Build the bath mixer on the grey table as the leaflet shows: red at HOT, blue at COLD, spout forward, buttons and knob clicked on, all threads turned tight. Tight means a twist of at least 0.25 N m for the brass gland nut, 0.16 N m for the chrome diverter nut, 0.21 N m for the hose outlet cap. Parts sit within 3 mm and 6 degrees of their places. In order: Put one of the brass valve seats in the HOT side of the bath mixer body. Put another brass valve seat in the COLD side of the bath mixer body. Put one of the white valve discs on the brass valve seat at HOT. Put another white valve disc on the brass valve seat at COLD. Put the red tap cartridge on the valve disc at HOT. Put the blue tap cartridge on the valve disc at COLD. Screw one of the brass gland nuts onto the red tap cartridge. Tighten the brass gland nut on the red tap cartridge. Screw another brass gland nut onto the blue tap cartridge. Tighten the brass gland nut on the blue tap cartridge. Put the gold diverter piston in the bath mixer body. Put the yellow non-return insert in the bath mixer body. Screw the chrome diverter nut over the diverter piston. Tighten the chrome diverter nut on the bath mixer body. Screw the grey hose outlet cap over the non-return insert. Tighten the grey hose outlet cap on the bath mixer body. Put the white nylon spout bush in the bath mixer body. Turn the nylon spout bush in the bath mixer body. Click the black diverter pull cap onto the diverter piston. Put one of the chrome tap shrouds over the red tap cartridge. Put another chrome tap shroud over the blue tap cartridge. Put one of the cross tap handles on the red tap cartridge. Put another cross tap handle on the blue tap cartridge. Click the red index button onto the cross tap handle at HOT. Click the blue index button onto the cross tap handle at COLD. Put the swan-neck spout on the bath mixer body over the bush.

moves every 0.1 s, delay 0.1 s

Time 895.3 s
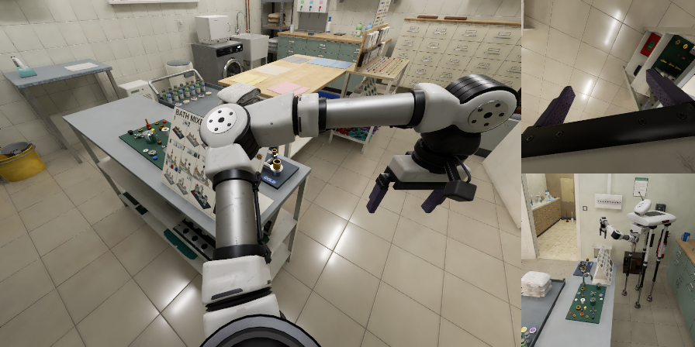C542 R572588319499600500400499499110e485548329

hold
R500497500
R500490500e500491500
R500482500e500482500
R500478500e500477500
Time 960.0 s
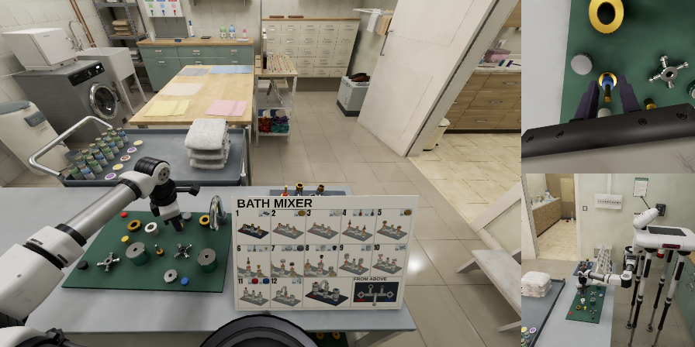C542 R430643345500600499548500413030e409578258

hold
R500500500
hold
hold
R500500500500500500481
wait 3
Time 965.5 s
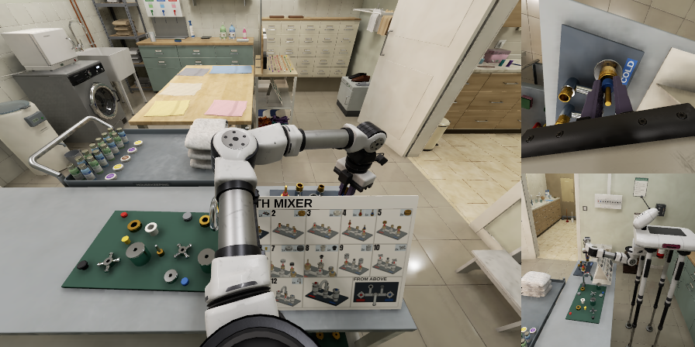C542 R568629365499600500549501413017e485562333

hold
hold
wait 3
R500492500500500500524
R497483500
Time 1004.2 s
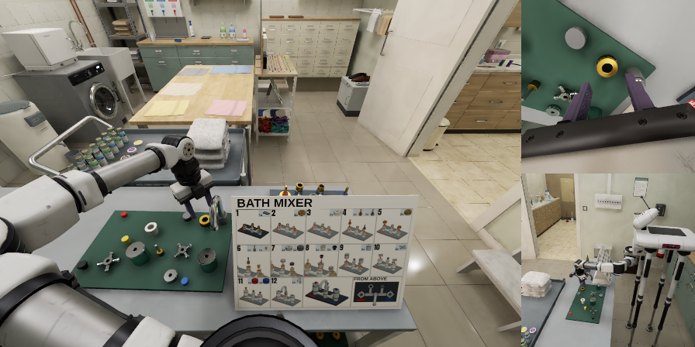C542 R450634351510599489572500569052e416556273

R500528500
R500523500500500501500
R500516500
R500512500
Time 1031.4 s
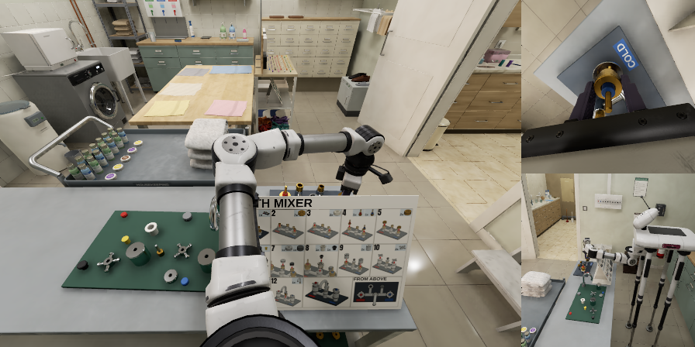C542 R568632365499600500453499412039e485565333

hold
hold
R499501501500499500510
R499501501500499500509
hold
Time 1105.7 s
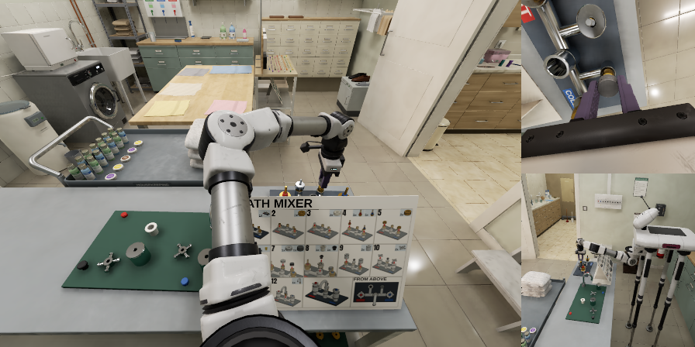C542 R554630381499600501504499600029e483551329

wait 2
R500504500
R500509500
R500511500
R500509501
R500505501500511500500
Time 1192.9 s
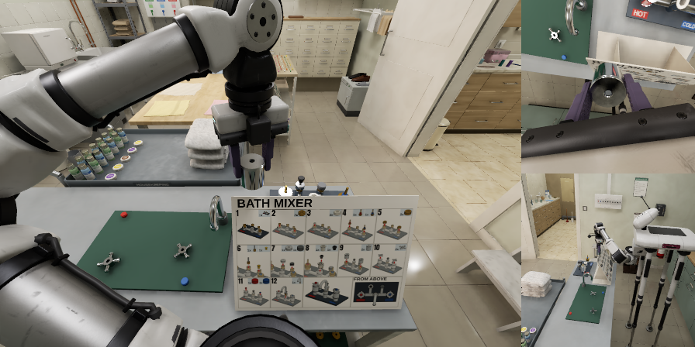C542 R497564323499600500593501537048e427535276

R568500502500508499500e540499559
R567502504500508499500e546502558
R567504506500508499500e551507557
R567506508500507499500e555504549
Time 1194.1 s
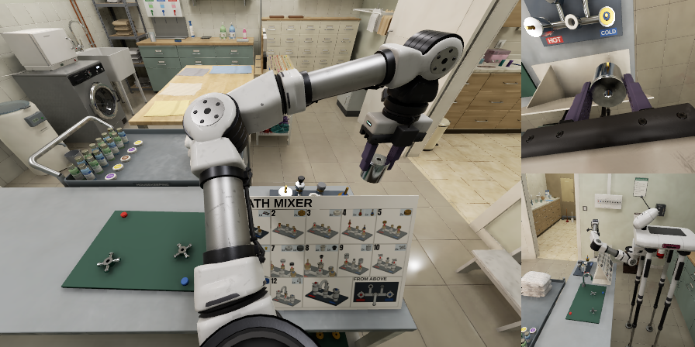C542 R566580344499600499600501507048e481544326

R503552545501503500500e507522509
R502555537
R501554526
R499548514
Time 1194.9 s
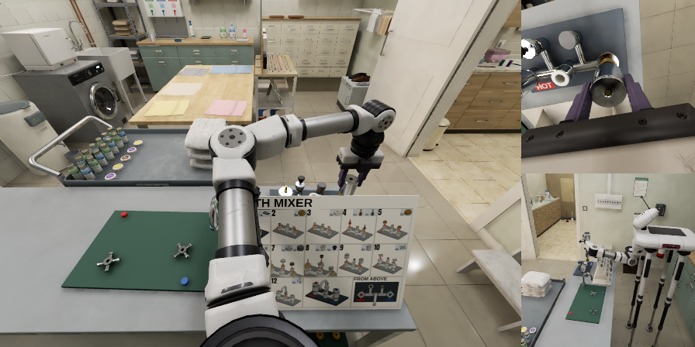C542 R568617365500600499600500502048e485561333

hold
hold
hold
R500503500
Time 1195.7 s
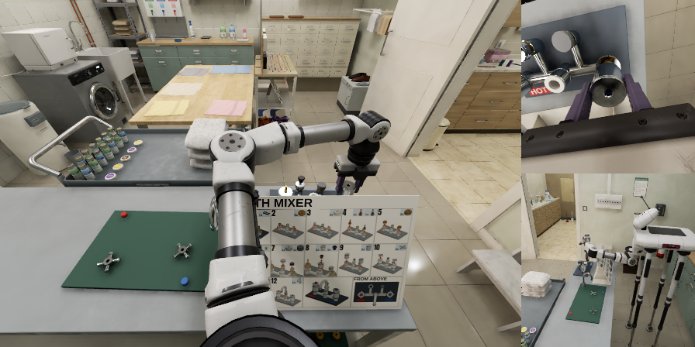C542 R568622365500600499600500502048e484563333

R500506500
R500504500
hold
hold
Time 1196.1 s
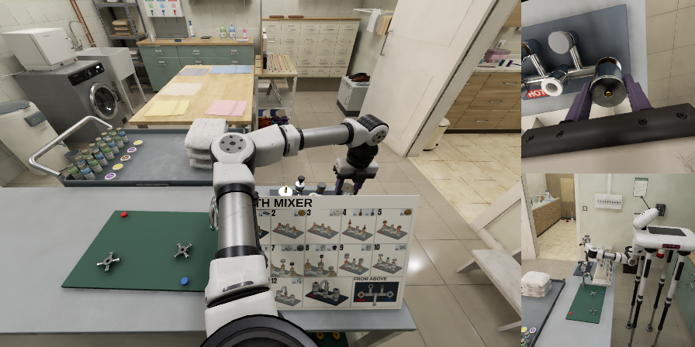C542 R568625365500600499600500502048e484565333

hold
R500504500
R500509500
R500511500
R500510500
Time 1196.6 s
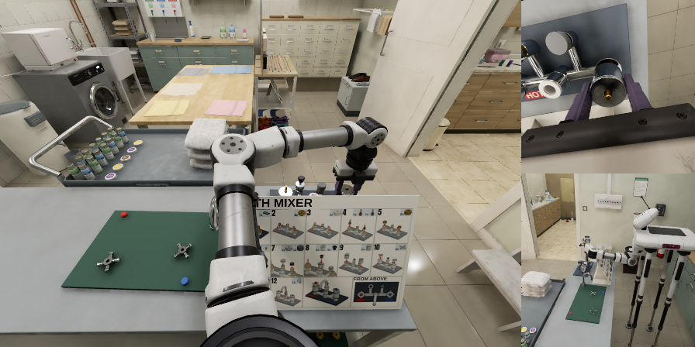C542 R568627365500600499600500502048e484566333

R500509500
R500507500
R500504500
hold
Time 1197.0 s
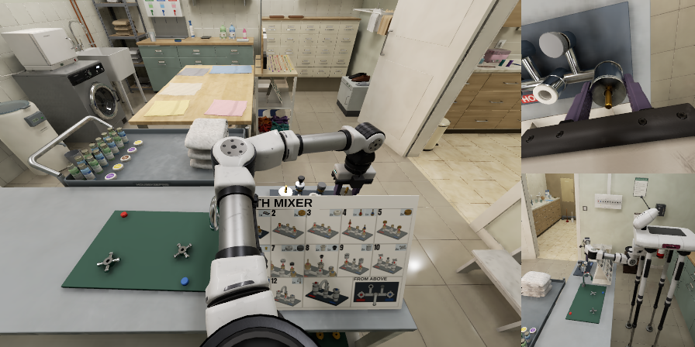C542 R568630365500600499600500502048e484567334

hold
hold
R500500500500500500512
hold
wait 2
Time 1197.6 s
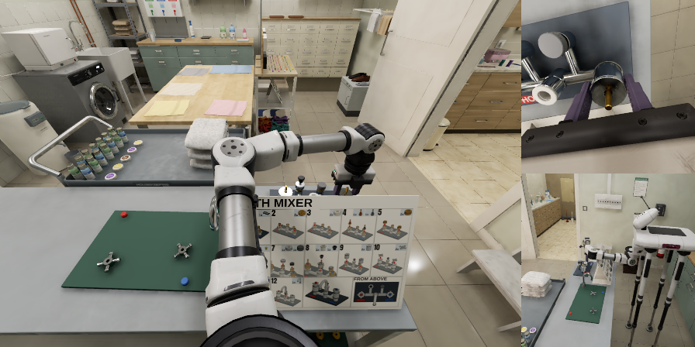C542 R568631365500600500600500502056e484568334

hold
hold
R500491500
R500481500
R497464500
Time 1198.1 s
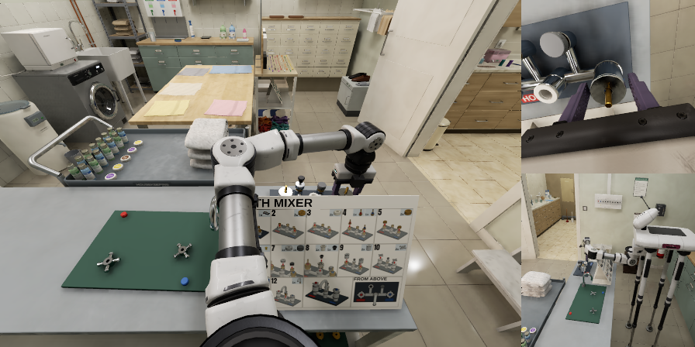C542 R568628365500600499600500502060e484567333

R492452498
R484443496
R474444492500501500500
R460453489500502500500
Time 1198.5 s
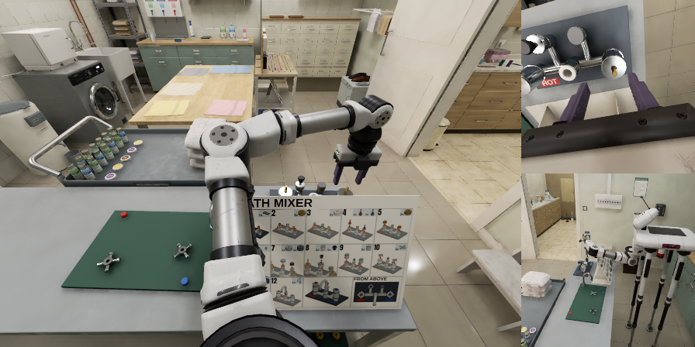C542 R564609364500600500600500502060e482558331

R449465487500503501500e455486482
R441481485499504501500
R437492484499504500500
R435501483499505500500
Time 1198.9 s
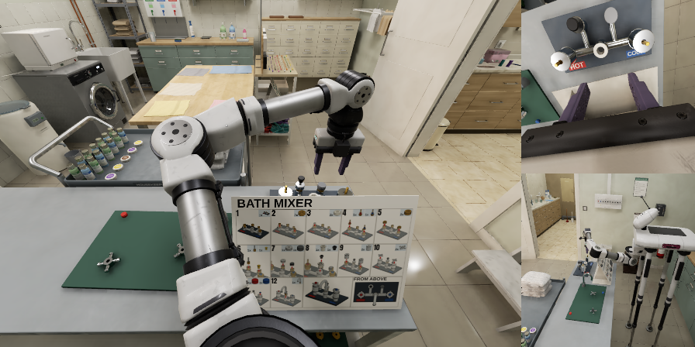C542 R543597358499600500600501498060e465552324

R435504482500506500500
R435506482500507501500
R435506483499507501500
R435506483499507500500
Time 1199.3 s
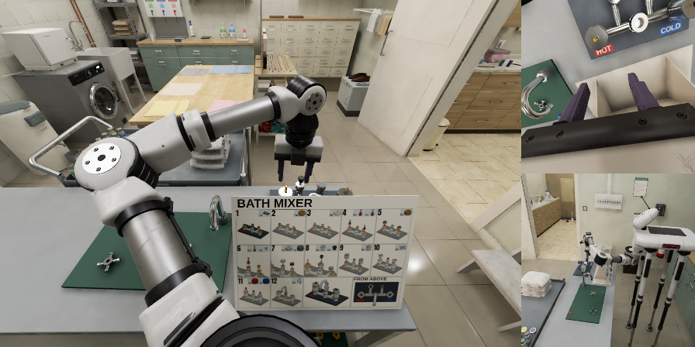C542 R517598351500600500599501489060e442554311

R435506483500506500500e457502448
R435505483500506500500e461501445
R435505483500506501500e466504445
R436505483499507500500e472500443
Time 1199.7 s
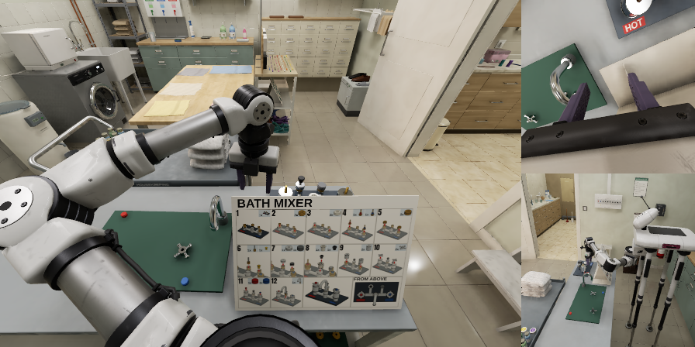C542 R491600344500600500598500480060e424556290

R435505483499507501500e476501442
R435505483500507501500e481507446
R436505483500506500500e486501445
R436505483500506500500e491498447
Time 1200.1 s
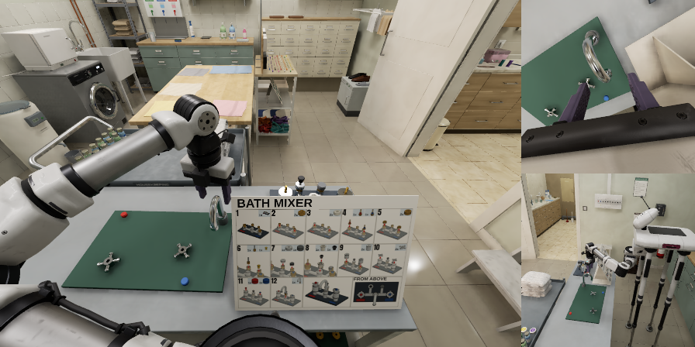C542 R465602336500600500596500471060e414559268

R435504483500506501500
R436505483500507501500e496506458
R436505483500507500500e500497459
R435504483500506500500e501499462
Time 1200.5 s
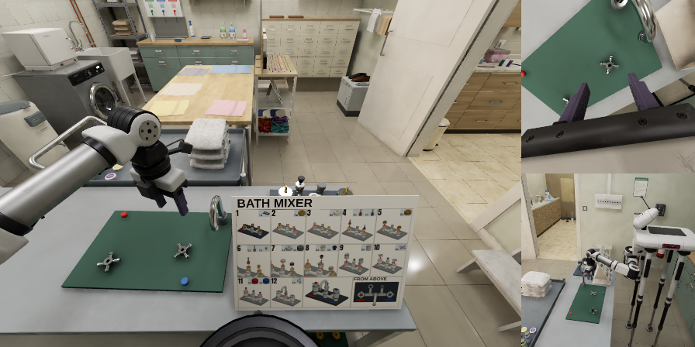C542 R439604329500600500593500462060e411560247

R435504483500506501500
R436507483500506501500
R436510483500505501500
R439518484500504501500
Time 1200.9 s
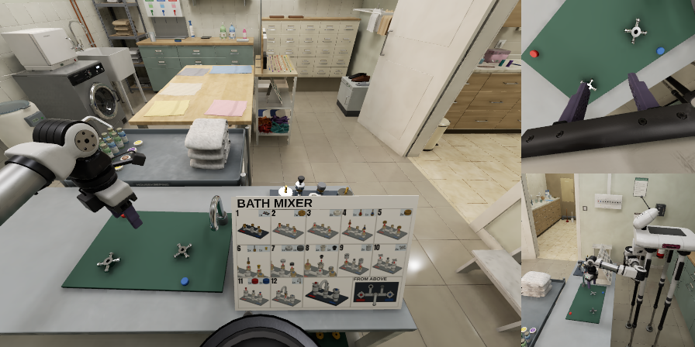C542 R413606322500600500589500455060e411561234

R444527485
R454540488
R466547491
R481544495500501500500
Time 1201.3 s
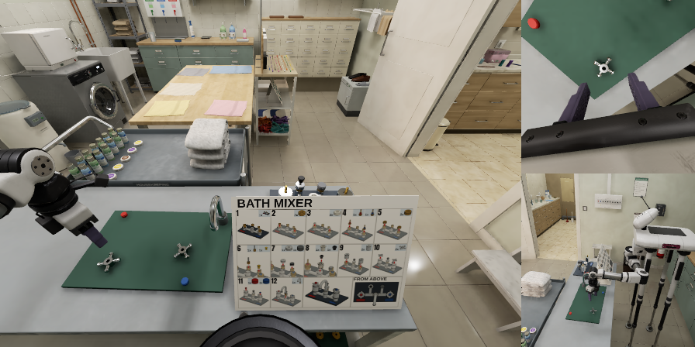C542 R392619316500600499588500452060e411569229

R492533499
R498518501
hold
hold
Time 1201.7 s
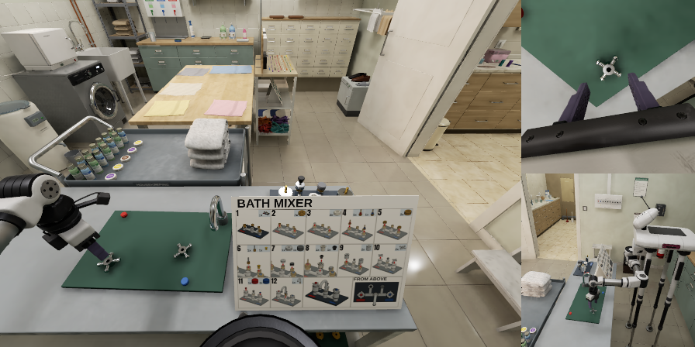C542 R388630315500600500587500451060e410576228

hold
R501508500500500501489
R501517499
R501527499500499500500
R500530499
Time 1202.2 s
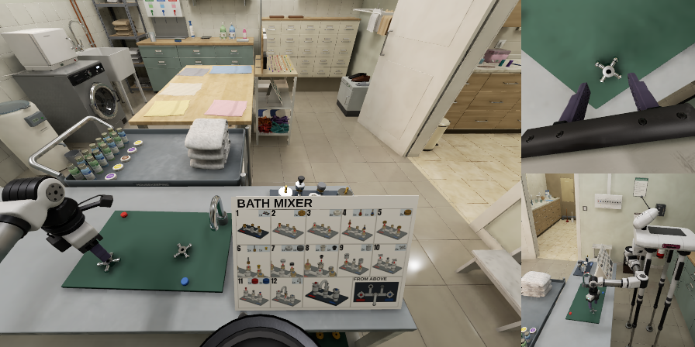C542 R389633315499600500587500451053e410577228

R500528500
R500523500
R500517500
R500513500
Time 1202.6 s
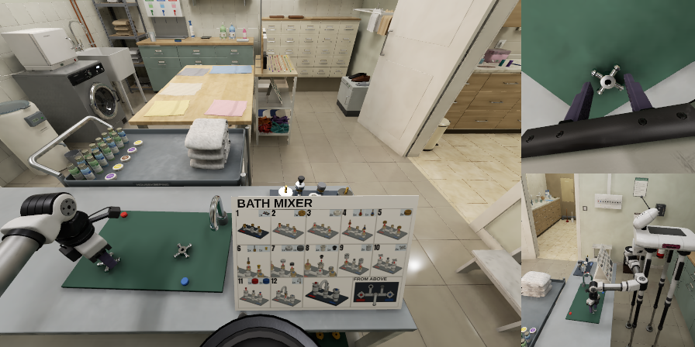C542 R389644315500600500588500452049e410582228

R500507500
hold
R500500500
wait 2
R500500500500500500476
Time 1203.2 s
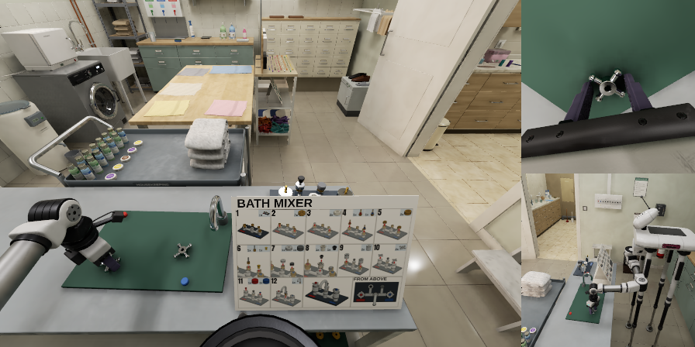C542 R389648315500600500588500452049e410584228

hold
hold
hold
hold
hold
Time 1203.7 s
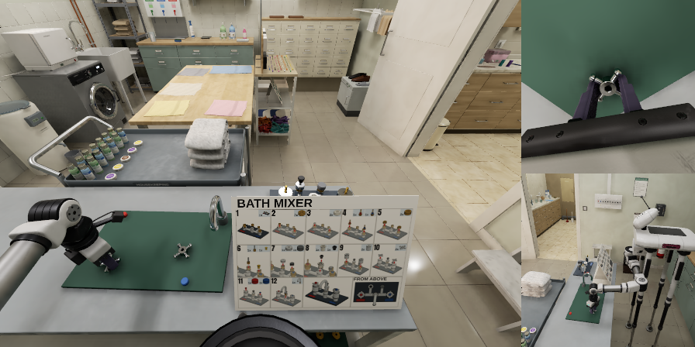C542 R389648315500600500588500452032e410584228

R500496500
R500489500
R502476502500500500490
R505462503
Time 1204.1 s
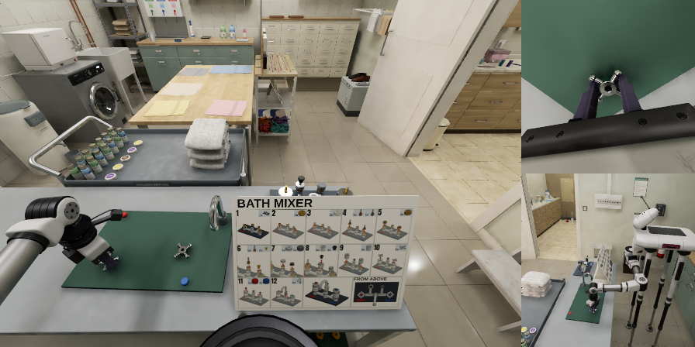C542 R389645315500600500588500452031e410583227

R512452509
R522448517500501500500
R532453527500502500500e498478523
R541462534499503500500e498482531
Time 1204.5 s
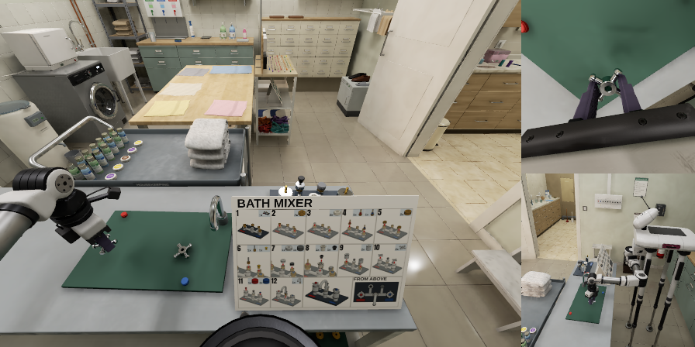C542 R395626320499600500587501451031e410574230

R547474538499503499500e498488537
R551482540500504499500
R552488540500505500500
R554491539500505500500
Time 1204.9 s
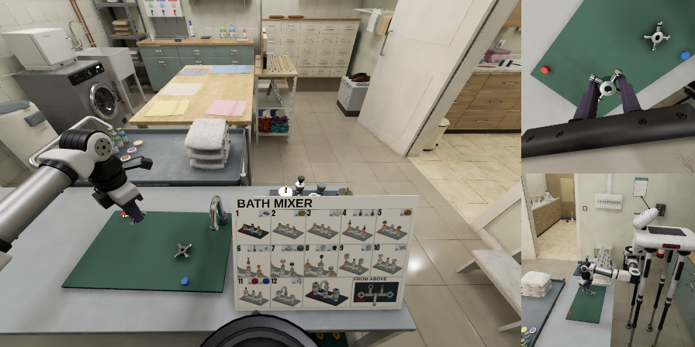C542 R414616335500600499585500447031e409568244

R556491537500505500500
R558491534500505500500
R559491531500505500500
R560492527500505500500
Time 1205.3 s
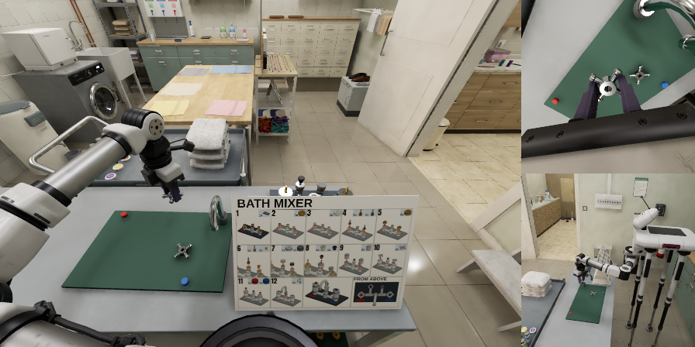C542 R437612350499600499581500441031e412564263

R562491524500505500500
R564491521500505499500
R564491517500505499500
R565491514500505500500
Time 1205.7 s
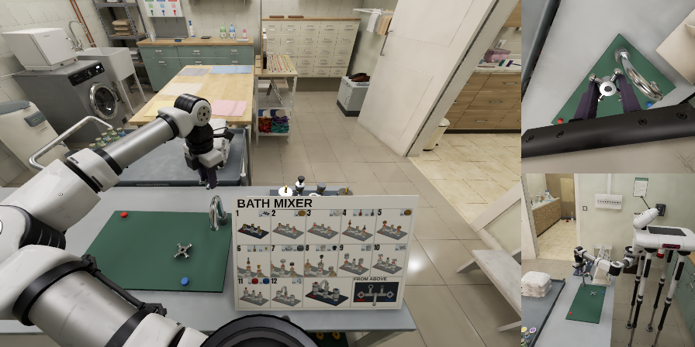C542 R462609360499600498577500436031e418560280

R566491510500506500500
R567492507500506500500
R566493505500505500500
R566496504500503500500
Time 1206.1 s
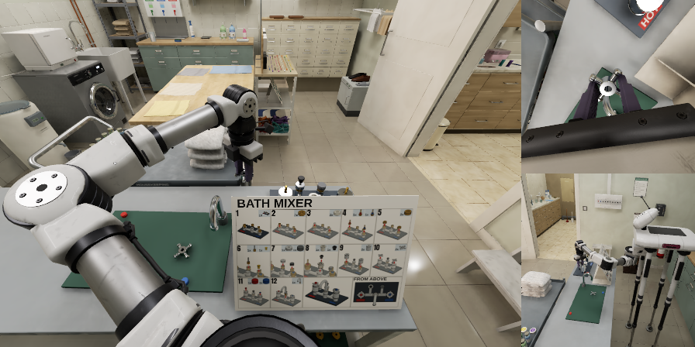C542 R488605364498600498571500430031e428557296

R564504504500502499500e533500535
R561514503500502499500e533507534
R548522502
R528526501
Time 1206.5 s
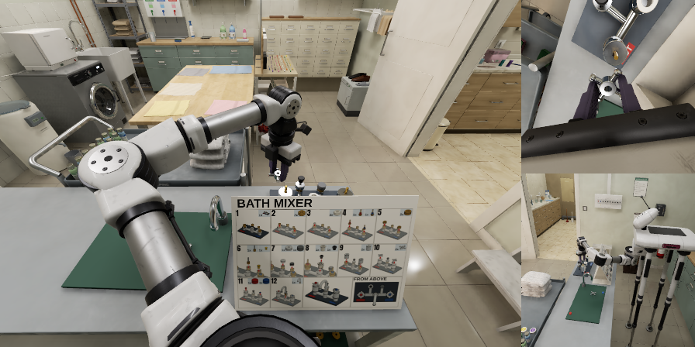C542 R514608365498600498569500428031e441556311

R511521501
R502510500
R500502500
hold
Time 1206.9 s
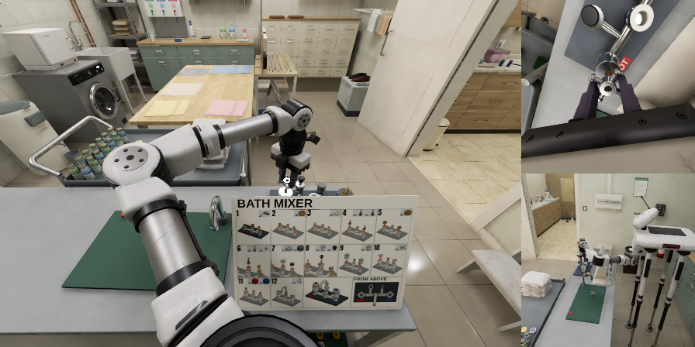C542 R519615366499600499569500428031e446559315

hold
R500503501
R501506501
R501508501
R501507501
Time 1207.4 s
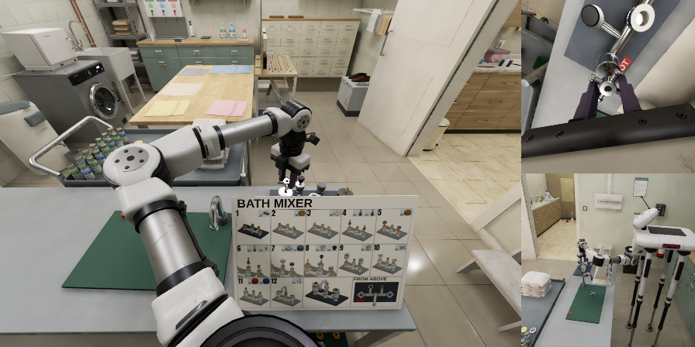C542 R519616366499600498569500428031e446560316

R500504500
R500504500
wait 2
R500501500
R500499500
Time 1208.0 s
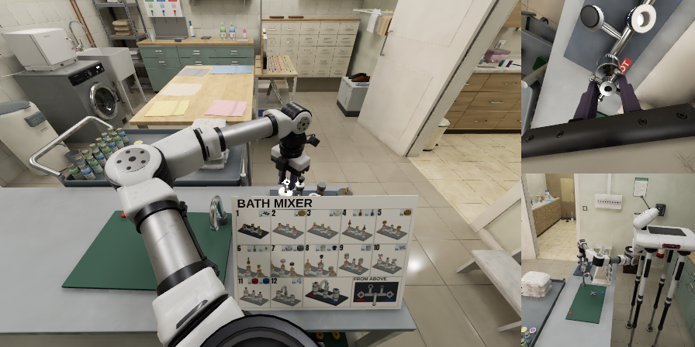C542 R519617366499600499569500428031e446561316

R500498500
R500498499
hold
hold
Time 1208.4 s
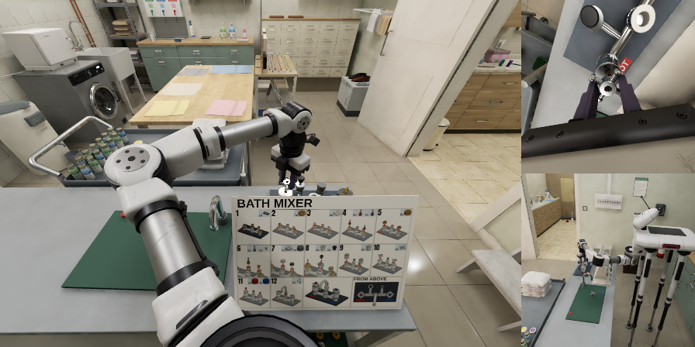C542 R519617366499600499569500428031e446560316

R499502500
R500503500
R500504500
R500504500
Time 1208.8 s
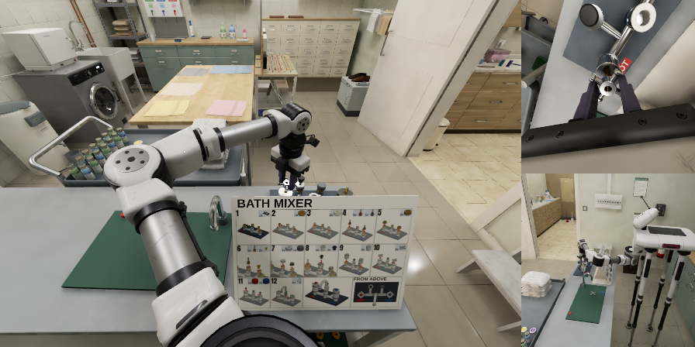C542 R519618366499600498569500428031e445561316

hold
hold
hold
R500506500
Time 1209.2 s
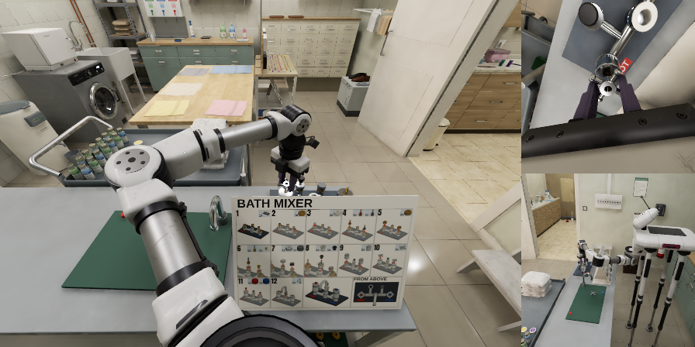C542 R519619366499600498569500428031e445561316

R500511500
R500513501
R500509501
R501505501
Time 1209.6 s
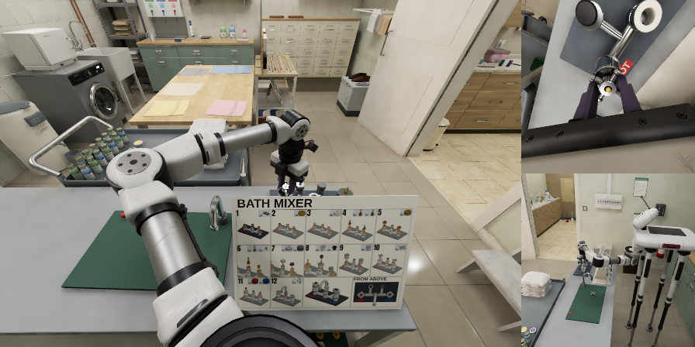C542 R519623366499600498569500428031e445563316

hold
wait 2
R500501501500500500510
hold
hold
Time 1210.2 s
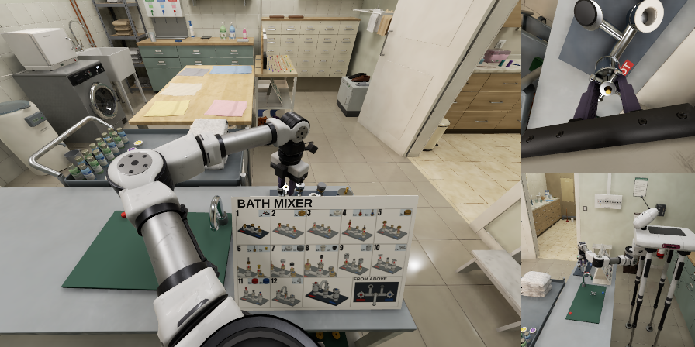C542 R519624366498600498569500428031e445563316

hold
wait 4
R500492500500500500508
R500483499
R496468498
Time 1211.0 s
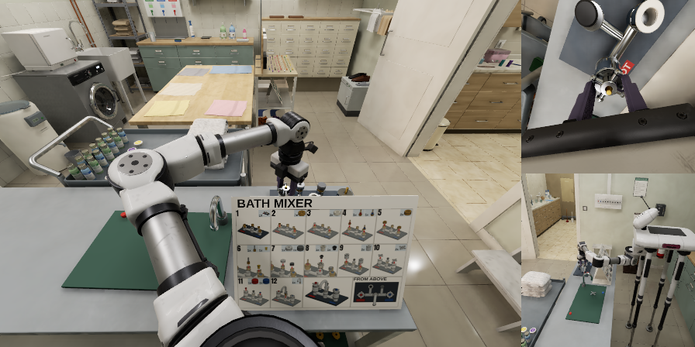C542 R519623366499600498569500428041e445563316

R491457495
R479452489500503500500
R467457483500506500500
R455473477500510500500
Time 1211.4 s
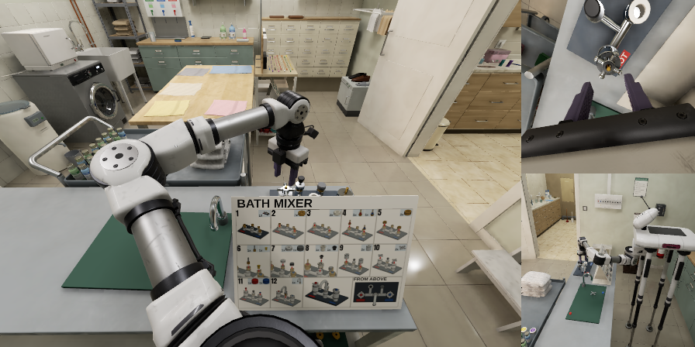C542 R515607364499600499568500427049e443556312

R448488473500514500500
R445501471500517500500
R444505470500518500500
R444508470500519500500e466509447
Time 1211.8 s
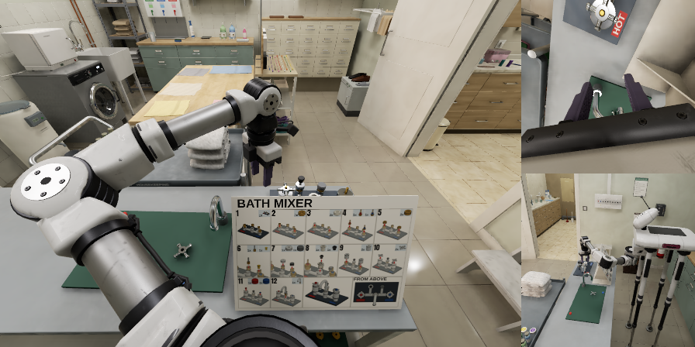C542 R495600353499600500554500416049e428555296

R444508471500519500500e470505443
R444508471499518500500e475509445
R444508471499518500500e479507442
R444509471500518500500e485503441
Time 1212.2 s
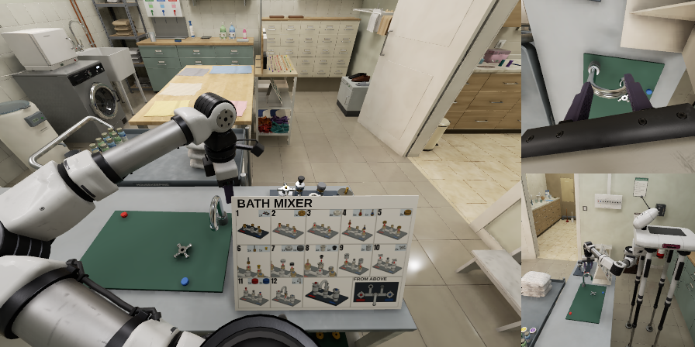C542 R473603341499600500530500405049e416559274

R445511471500518500500e488508442
R449521473500516500500
R454532476499513500500
R465543482499508500500
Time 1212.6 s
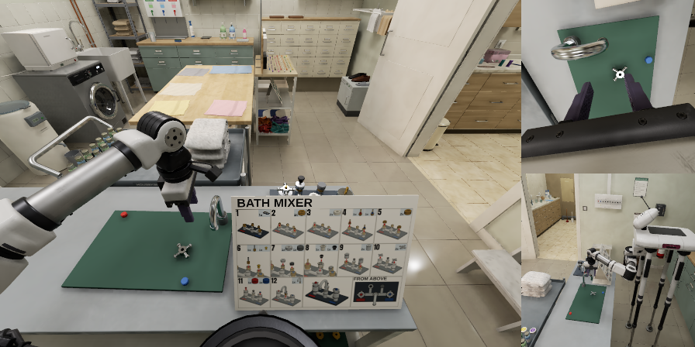C542 R451608330500600500506500400049e410564251

R476548487
R488542493500501501500
R495530498
R499515500
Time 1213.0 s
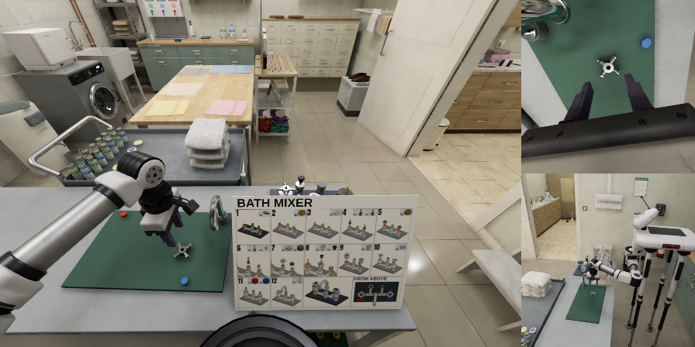C542 R440626324500600499499499400049e409575240

R500506500
hold
hold
hold
R499508500
